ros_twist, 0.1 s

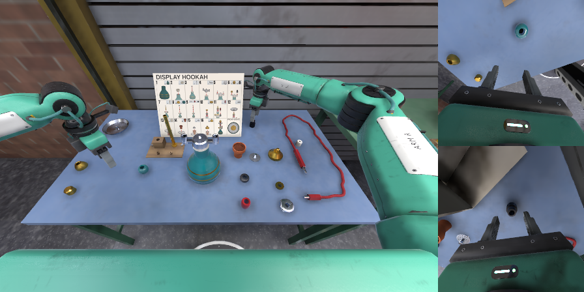R 768 -188 71, 0 1 -100, 86 -50 -1, 55. L 427 377 150, -8 5 -100, -59 -81 0, 55. Base. Head 0 48. Camera 134 2 544, 67 0 -75, 0 -100 0

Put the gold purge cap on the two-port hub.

right_twist: {linear: {x: 0.008, y: 0.010, z: -0.002}, angular: {x: 0.00, y: 0.00, z: 0.00}}
right_gripper: {position: 0.055}
left_twist: {linear: {x: -0.050, y: 0.201, z: -0.102}, angular: {x: -0.07, y: -0.07, z: 1.22}}
left_gripper: {position: 0.055}
cmd_vel: {linear: {x: 0.000, y: 0.000}, angular: {z: 0.00}}
head: {pan: 0.00, tilt: 0.00}
